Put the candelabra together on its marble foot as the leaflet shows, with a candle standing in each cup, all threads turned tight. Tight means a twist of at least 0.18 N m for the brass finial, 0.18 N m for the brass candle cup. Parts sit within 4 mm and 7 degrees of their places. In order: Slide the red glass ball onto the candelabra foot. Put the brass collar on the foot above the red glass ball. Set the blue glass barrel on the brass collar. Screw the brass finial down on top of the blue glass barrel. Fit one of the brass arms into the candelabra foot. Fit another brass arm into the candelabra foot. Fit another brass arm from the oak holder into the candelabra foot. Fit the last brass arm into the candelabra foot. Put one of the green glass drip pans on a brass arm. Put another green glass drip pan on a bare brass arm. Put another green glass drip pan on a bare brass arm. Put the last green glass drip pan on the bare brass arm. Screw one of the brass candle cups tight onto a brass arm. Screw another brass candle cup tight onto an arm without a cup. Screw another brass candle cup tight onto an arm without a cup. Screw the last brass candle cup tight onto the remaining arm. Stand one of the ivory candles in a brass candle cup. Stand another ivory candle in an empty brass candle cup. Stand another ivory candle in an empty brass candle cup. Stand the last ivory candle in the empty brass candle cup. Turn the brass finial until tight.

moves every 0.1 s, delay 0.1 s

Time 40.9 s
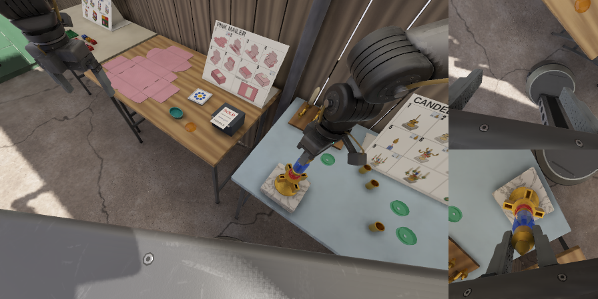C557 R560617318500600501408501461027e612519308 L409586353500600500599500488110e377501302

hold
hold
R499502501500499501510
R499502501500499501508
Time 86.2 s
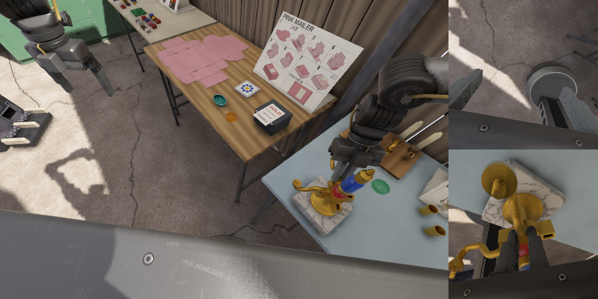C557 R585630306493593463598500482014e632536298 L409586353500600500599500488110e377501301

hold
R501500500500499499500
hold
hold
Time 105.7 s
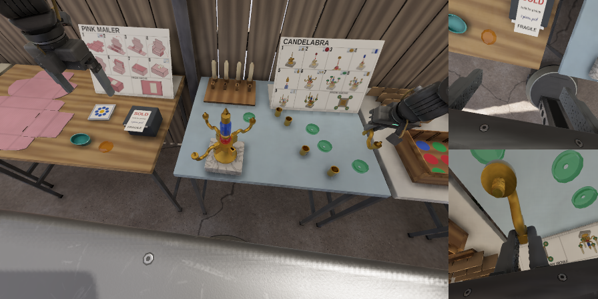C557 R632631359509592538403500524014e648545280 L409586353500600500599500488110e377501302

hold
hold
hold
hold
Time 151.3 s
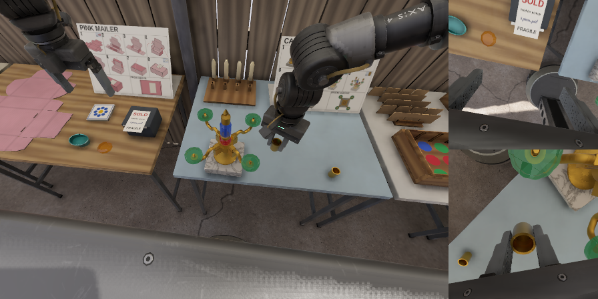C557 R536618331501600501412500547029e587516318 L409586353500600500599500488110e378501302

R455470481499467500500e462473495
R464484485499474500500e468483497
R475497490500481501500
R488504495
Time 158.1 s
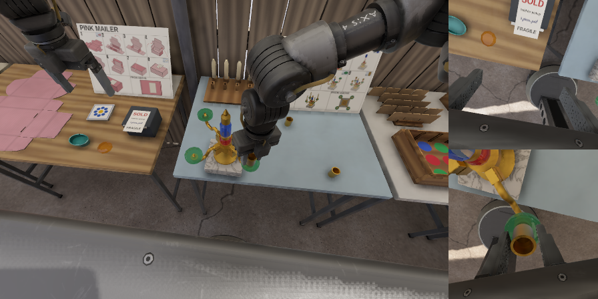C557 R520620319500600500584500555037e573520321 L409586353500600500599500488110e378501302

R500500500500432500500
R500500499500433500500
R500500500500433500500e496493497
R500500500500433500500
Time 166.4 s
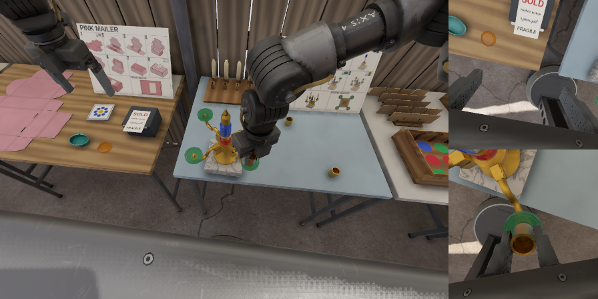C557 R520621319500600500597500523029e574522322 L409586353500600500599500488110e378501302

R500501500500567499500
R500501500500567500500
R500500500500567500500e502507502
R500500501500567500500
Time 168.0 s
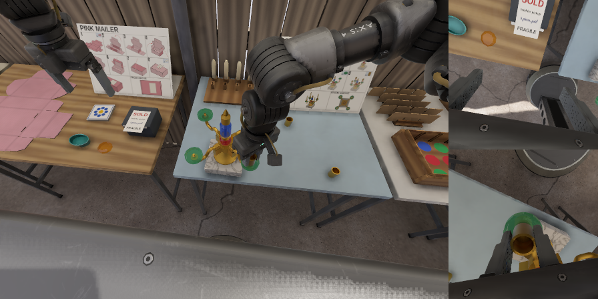C557 R520621319500600500415500447029e576528324 L409586353500600500599500488110e377501302

R500500500500500500510
R500500500500500500508
hold
hold
R500500500500488500500
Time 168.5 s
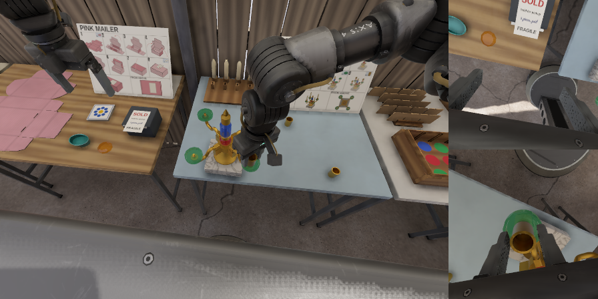C557 R520621319500600500415500447037e576528323 L409586353500600500599500488110e378501301

R500500500500465500500
R500500500500445500500e496493498
R500500500500435500500
R500500500500433500500
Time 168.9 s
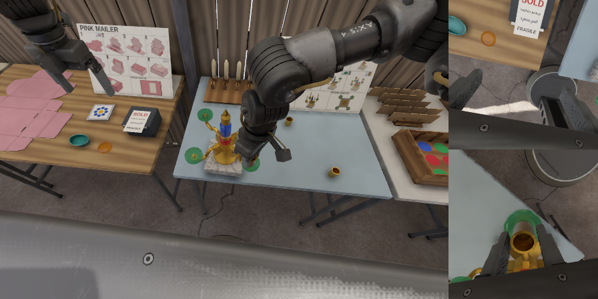C557 R520621319500600500449500414037e575526323 L409586353500600500599500488110e377501302

R500500499500432500500
R500500500500433500500e496492498
R500500500500432500500
R500500500500432500500
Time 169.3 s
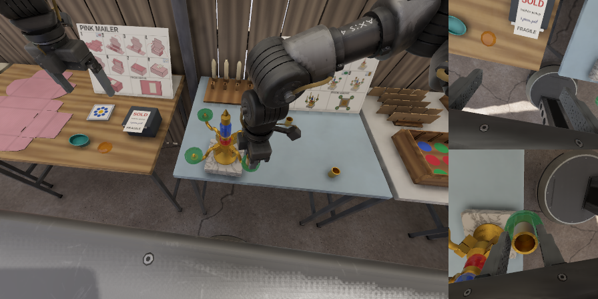C557 R520621319500600500535500406037e574524322 L409586353500600500599500488110e377501302

R500500499500433500500e496491497
R501500500500433500500
R501499500500433500500
R500499500500433500500
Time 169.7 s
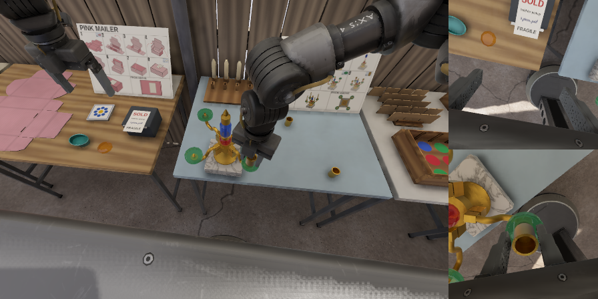C557 R520621319500600500595500468037e573520321 L409586353500600500599500488110e378501302

R500500500500433500500
R500500500500432500500e496492497
R500500500500433500500
R500500500500433500500
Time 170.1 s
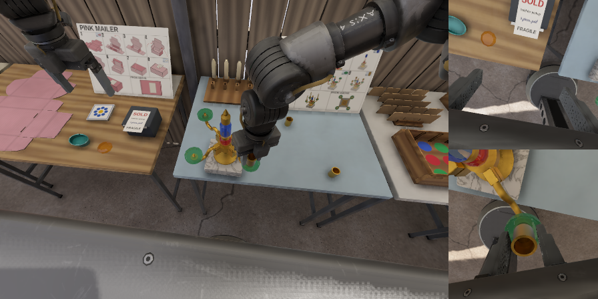C557 R520621319501600500585500553037e571518320 L409586353500600500599500488110e378501301

R500500500500434500500e497493498
R500500500500432500500
R500500500500432500500
R500500500499433500500e497492497
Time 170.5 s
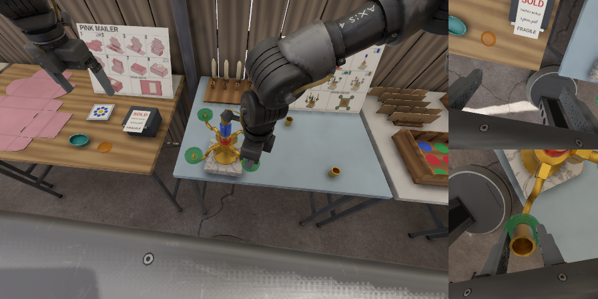C557 R520621319501600500512500599037e570516320 L409586353500600500599500488110e378501302

R500499500499433500500
R501499500500444500463
R500500499500467500500
hold
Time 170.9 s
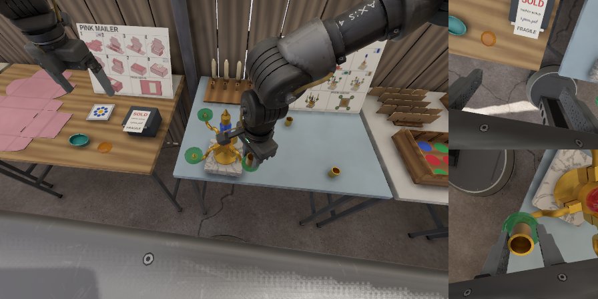C557 R520621319500600500437500578033e569513319 L409586353500600500599500488110e378501302

hold
R500500501500511500500
R500500501500534500500
R500500501500556500500e503505502
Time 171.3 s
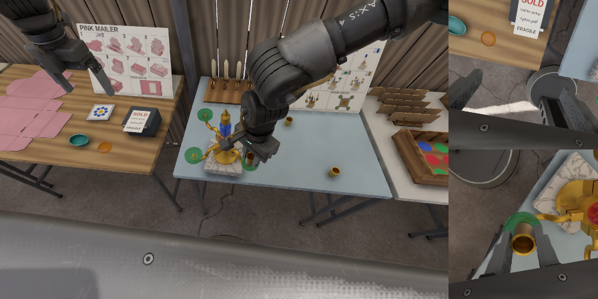C557 R520621319500600500440500580029e569514319 L409586353500600500599500488110e378501302

R500501500500566500500
R500501500500568500500
R500501500501568500500e503507503
R500501501500567500500
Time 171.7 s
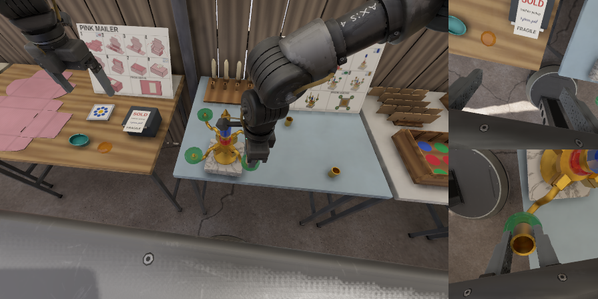C557 R520621319500600500521500598029e571517320 L409586353500600500599500488110e378501302

R500501501500567500500
R500501501500567500500e502506502
R500501500500567499500
R500501500500567499500
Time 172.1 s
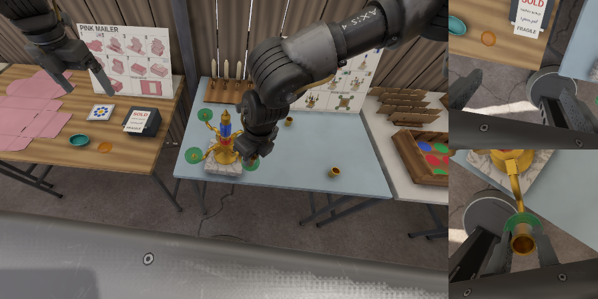C557 R520621319499600500589500546029e572519321 L409586353500600500599500488110e377501302

R500501500500567499500
R500501500500568500500e502507502
R500501500500568500500
R500501501500568500500
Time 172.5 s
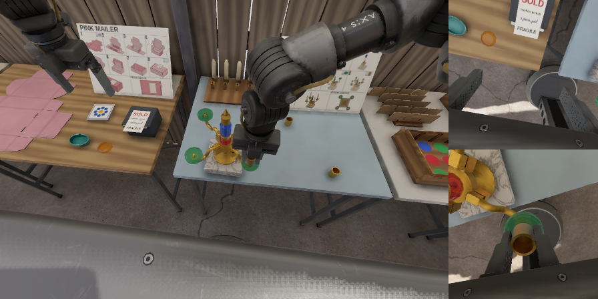C557 R520621319500600500592501460029e574522322 L409586353500600500599500488110e377501302

R500501501500567499500
R500501501500567500500e501506502
R500501500500567500500
R500501500499567500500
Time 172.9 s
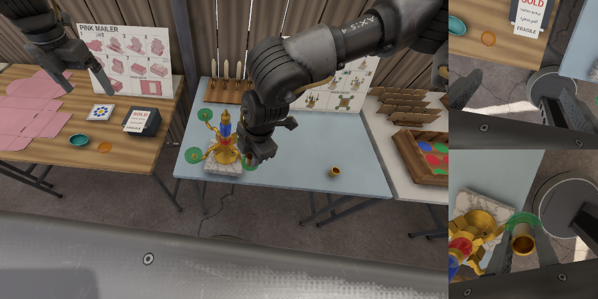C557 R520621319500600501527501404029e575524323 L409586353500600500599500488110e378501302

R500501501500567500500e501507502
R500501502501568500500
R500501503501568500500
R500501503500558500500
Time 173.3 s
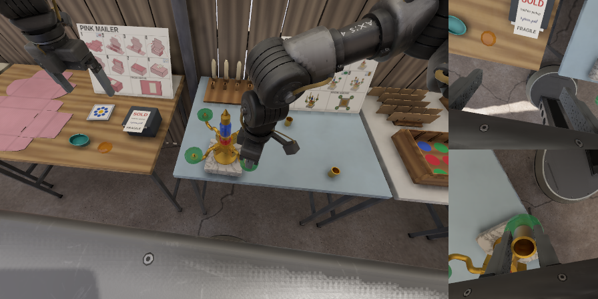C557 R520621319500600500443500418029e576527324 L409586353500600500599500488110e377501302

R500500502500533500500
R501500501501513499500
hold
hold
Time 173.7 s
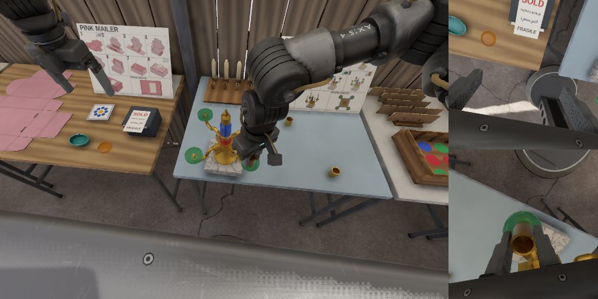C557 R520621319500600500415500447029e576529324 L409586353500600500599500488110e377501302

R501500500500500500510
R501500500500500500508
hold
hold
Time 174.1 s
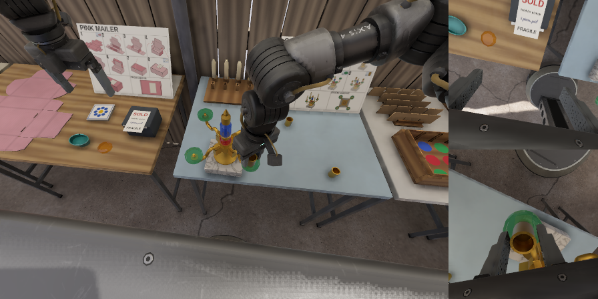C557 R520621319500600500415500447039e576529324 L409586353500600500599500488110e378501301

R499499500500498500500e498496499
R499499500500482500500e499495499
R500499500500462500500
R501500500500448500500
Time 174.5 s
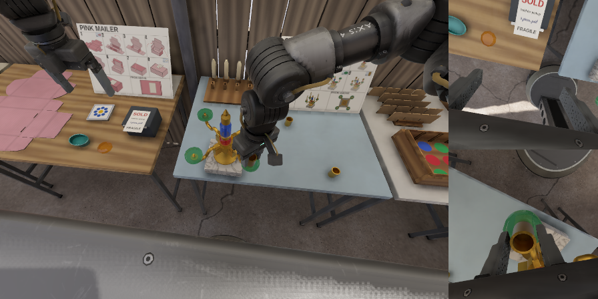C557 R520621319500600500423500436037e576527323 L409586353500600500599500488110e378501302

R501500500500445500500e497493498
R500500500500444500500
R499500499500447500463
R499500499500463500500
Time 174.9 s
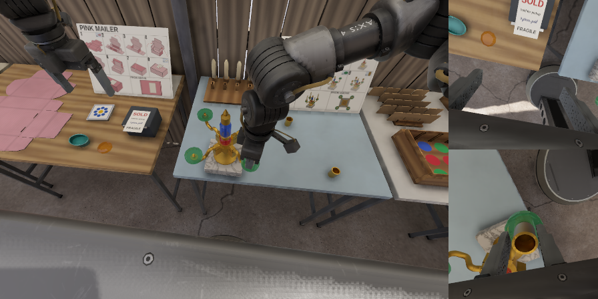C557 R520621319500600500485500401037e575525323 L409586353500600500599500488110e377501302

R500500500500483500500
hold
hold
hold
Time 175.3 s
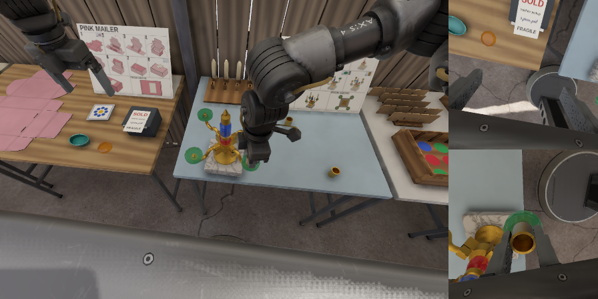C557 R520621319500600500509500400029e575525323 L409586353500600500599500488110e377501302

R500501501500502500500
R500501501500518500500
R500501501500538500500e501503501
R500501501500553500500
R500501502500557500500
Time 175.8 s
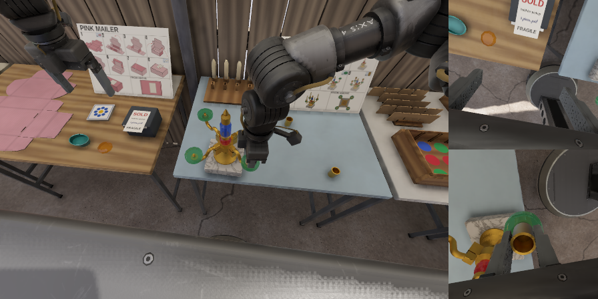C557 R520621319500600500480500402029e575526323 L409586353500600500599500488110e377501302

R500501502500558500500
R501501502500556500500e502505501
R501501501501539500500
R501501502501520499500
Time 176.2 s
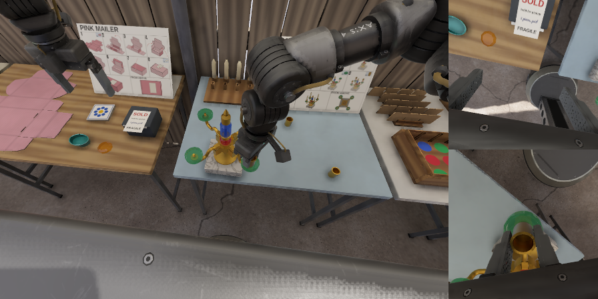C557 R520621319500600499421499439030e576528324 L409586353500600500599500488110e378501302

hold
hold
R501501501500501500512
hold
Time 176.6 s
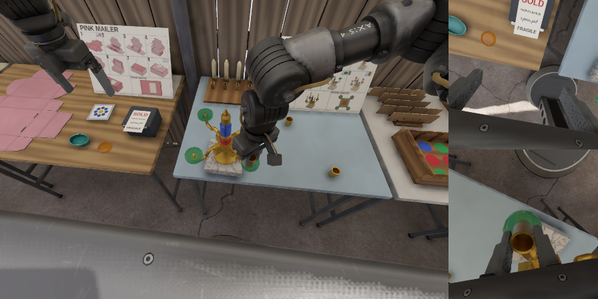C557 R520621319500600500416500446029e576528324 L409586353500600500599500488110e378501302

hold
hold
R500498499
R500489499
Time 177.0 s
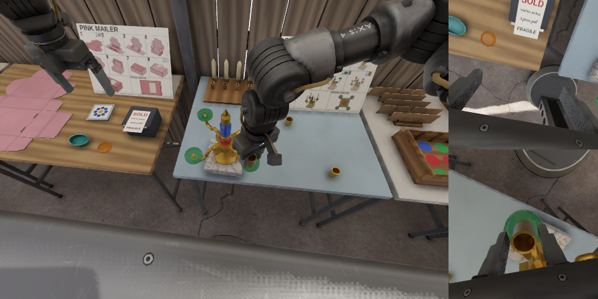C557 R520621319500600500415500447041e576528323 L409586353500600500599500488110e377501301

R500477500501498500500
R504462501500488500500
R511452501500475500504
R528457502500464500500e531464480
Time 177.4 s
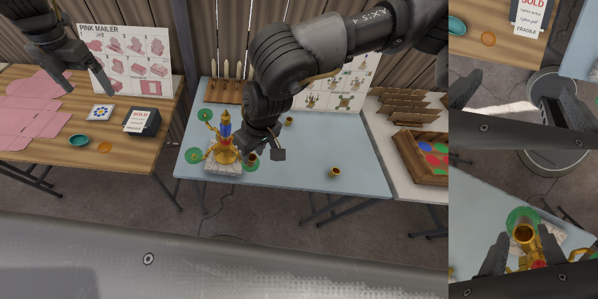C557 R521611319500600500420500440041e579519320 L409586353500600500599500488110e378501301

R546473503500459500500e545475479
R558498504500459499500
R561517506500459500500
R560530506499458500500
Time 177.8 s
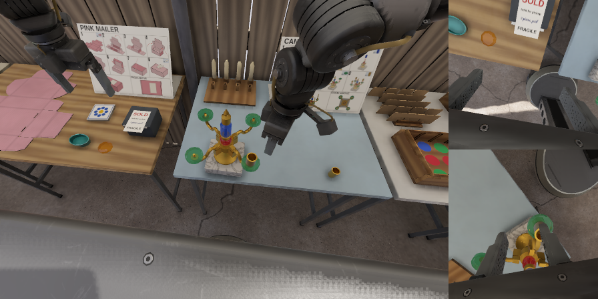C557 R538604321500600501461501408045e598515314 L409586353500600500599500488110e377501302

R558535505499458499500
R556536504500458499500
R556537504501458499500e544528483
R556537505500458500500e544525479
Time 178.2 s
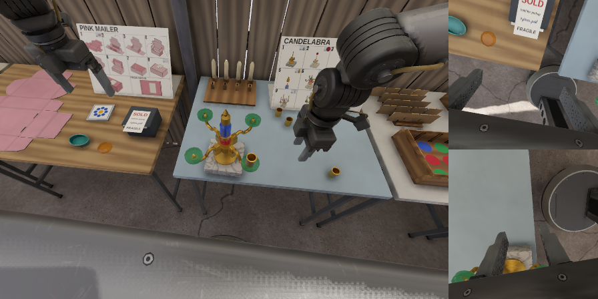C557 R560617323500600500515500401045e617526308 L409586353500600500599500488110e378501301

R556537505500458500500
R557536505500457500500
R556537505501457500500
R555535505501459500500
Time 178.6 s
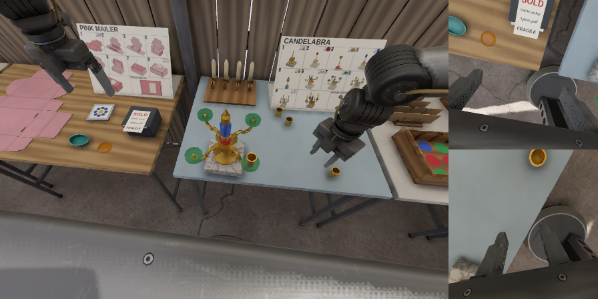C557 R581631325500600499565500424045e632536299 L409586353500600500599500488110e377501301

R553534504501461499500
R543528503500467499500
R532521503500475499500
R517511502500486500500
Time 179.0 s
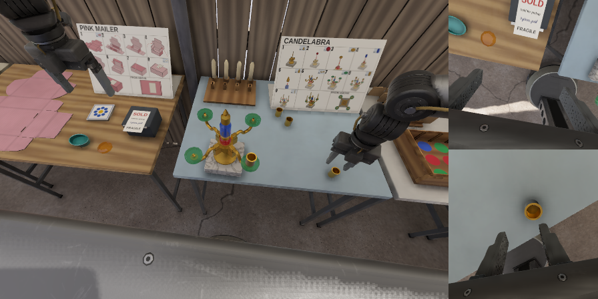C557 R600643326500600500593500462045e639543292 L409586353500600500599500488110e377501302

hold
hold
hold
hold
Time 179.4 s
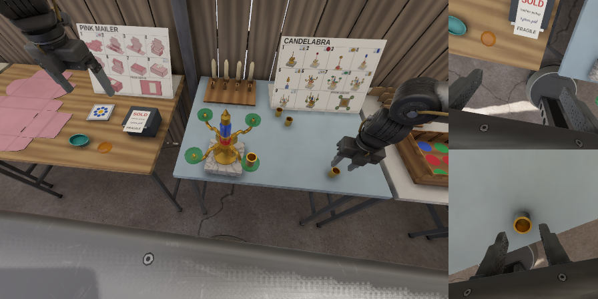C557 R603645327500600500595500470045e640544291 L409586353500600500599500488110e378501302

R499511500
R499522500
R500530499
R500529500
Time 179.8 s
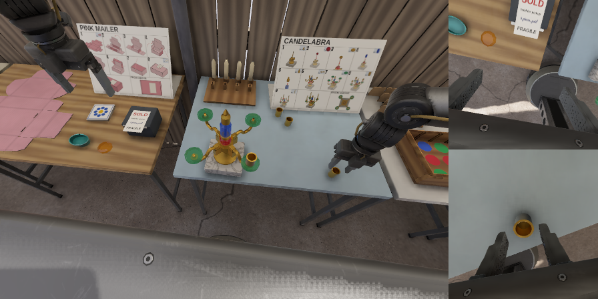C557 R603651327500600500595500470045e639548292 L409586353500600500599500488110e378501302

R500523500
R500516500501499500460
R500507500501500500460e501510499
R500503499500500500460e501506499
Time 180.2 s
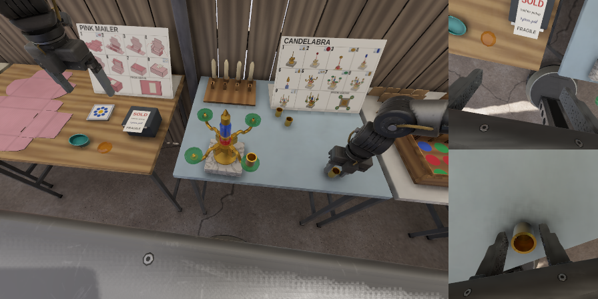C557 R602658327500600500595500470043e639553293 L409586353500600500599500488110e378501301

R500500500500500500460
R500499500500500500471
hold
hold
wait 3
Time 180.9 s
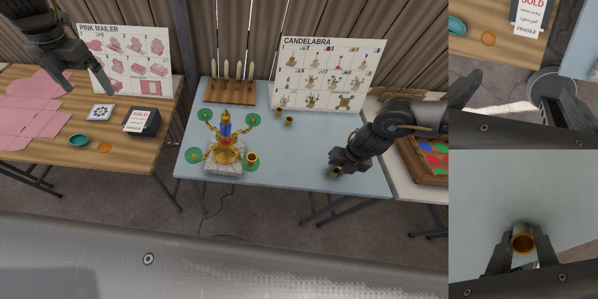C557 R603658327500600500595500470029e639553293 L409586353500600500599500488110e378501301

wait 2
R492493504500491500500
R482486509500480500500
R469477517500467500500
R462472520500460500500
R457468523500455500500
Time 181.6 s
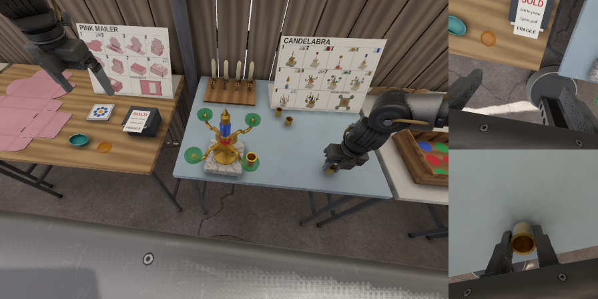C557 R595652331500600500600500499029e632549300 L409586353500600500599500488110e377501302

R457467523500454500500e465472528
R457467524500453500500
R457467524500453500500
R456467523500453500500
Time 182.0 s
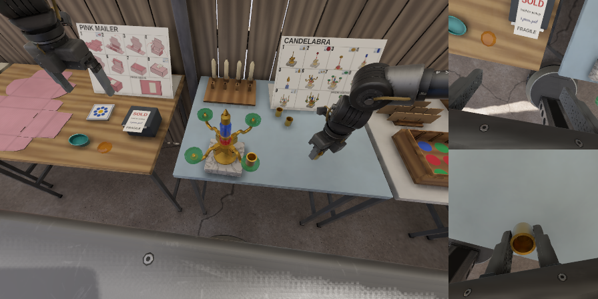C557 R579640340500600500582499557029e619538310 L409586353500600500599500488110e378501301

R457468523500454500500
R457467523500453500500
R458468523500454500500e456472514
R457468523500453500500
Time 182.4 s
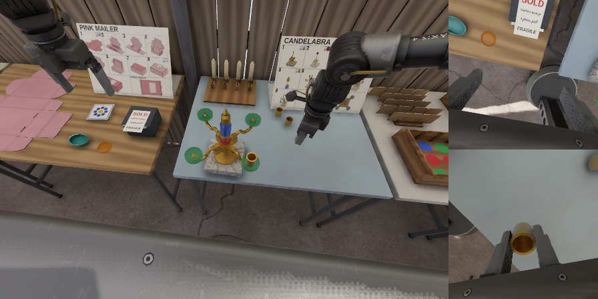C557 R562628348500600500534499594029e603528316 L409586353500600500599500488110e378501301

R457468523500453500500
R456469523500453500500
R456470524500454501500
R456474524500454500500
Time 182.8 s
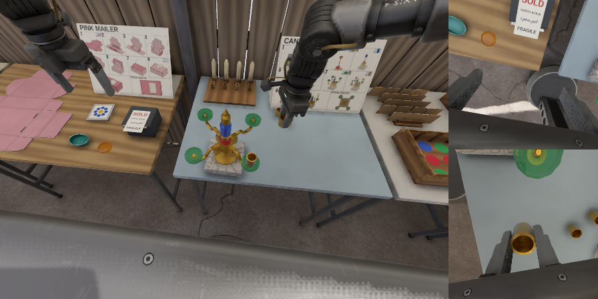C557 R546616357500600500473500596029e585519319 L409586353500600500599500488110e378501302

R459479523501458500500
R467491517501466500500
R478501512500475500500
R490506506500486500500
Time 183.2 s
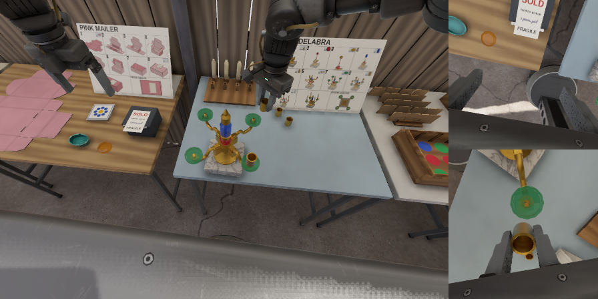C557 R531610365500600501430500571029e569516320 L409586353500600500599500488110e378501302

R497504503
hold
hold
R500499499
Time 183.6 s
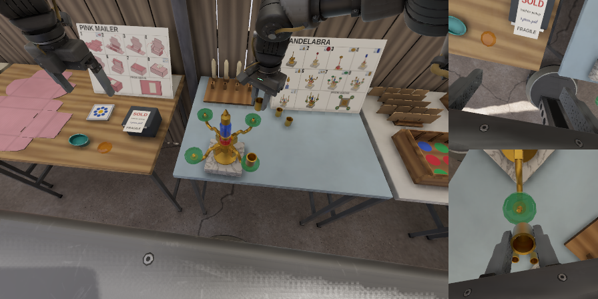C557 R529611366500600501424500565029e567517320 L409586353500600500599500488110e377501301

R497503495
R492510489
R490516486
R493516490500499501500
